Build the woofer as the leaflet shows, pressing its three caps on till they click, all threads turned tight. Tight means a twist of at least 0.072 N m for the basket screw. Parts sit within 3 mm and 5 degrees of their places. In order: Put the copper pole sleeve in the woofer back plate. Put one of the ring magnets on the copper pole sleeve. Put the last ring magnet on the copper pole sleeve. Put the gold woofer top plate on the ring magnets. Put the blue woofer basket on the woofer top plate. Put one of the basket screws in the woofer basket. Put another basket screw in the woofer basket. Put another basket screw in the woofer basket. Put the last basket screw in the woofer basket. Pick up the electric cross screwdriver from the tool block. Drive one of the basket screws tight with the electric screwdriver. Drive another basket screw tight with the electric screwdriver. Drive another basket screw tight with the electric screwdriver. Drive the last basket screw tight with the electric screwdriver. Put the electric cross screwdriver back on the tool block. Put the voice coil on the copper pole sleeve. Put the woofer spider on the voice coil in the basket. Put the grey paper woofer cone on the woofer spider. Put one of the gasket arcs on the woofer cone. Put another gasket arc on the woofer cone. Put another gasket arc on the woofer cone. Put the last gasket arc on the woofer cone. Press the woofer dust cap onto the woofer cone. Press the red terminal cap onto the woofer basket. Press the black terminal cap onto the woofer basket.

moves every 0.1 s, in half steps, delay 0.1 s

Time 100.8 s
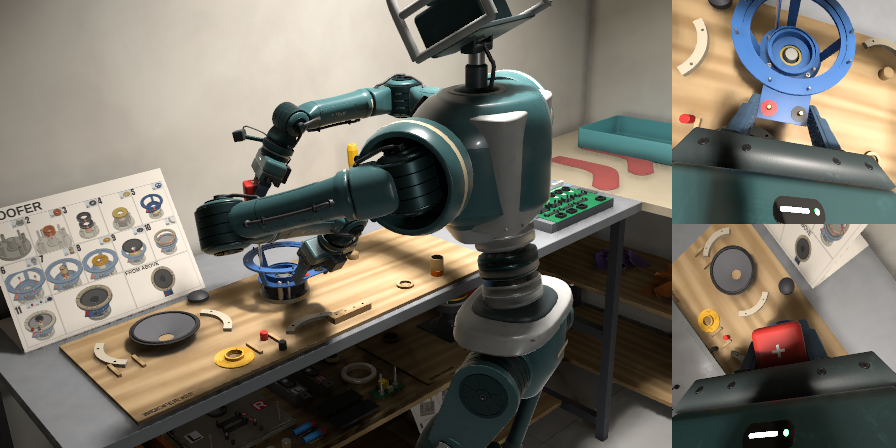C521 R445640648452587486473501596042e533592700 L477671630458577548576501565063e451610550

hold
hold
hold
R500520500
hold
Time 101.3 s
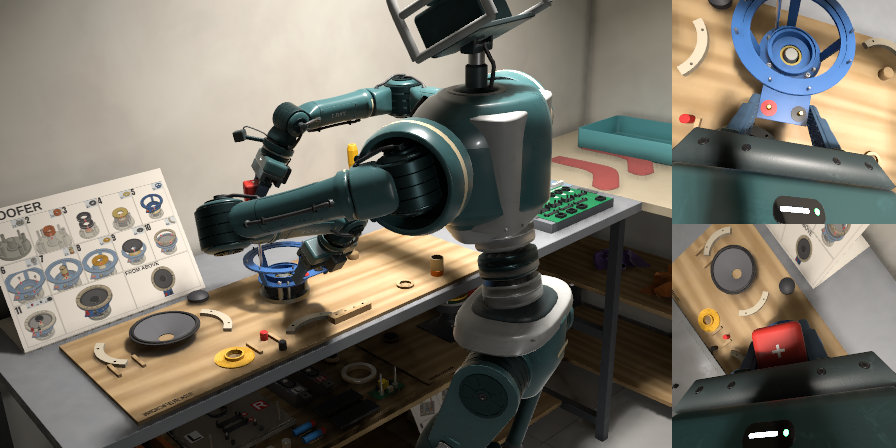C521 R445640648452587486472501596042e533592700 L477671630458577548576501565063e451610550

hold
hold
hold
hold
R502522501
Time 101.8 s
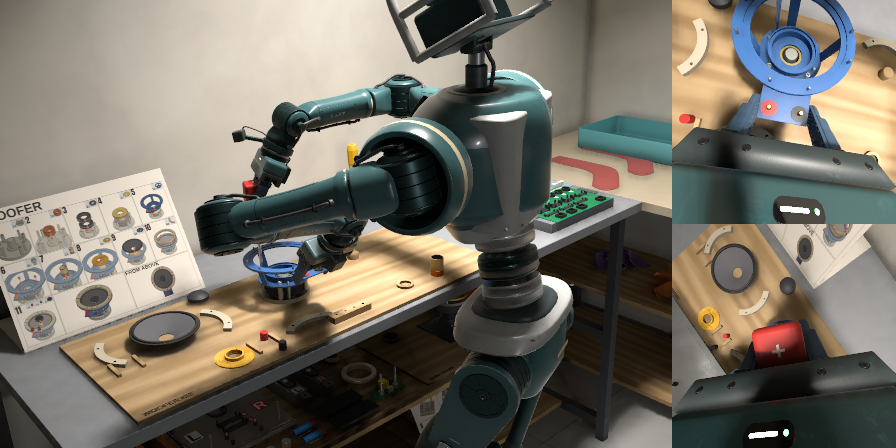C521 R445640648452587485471501596042e533592700 L477671630458577548576501565063e451610550

hold
hold
hold
hold
hold
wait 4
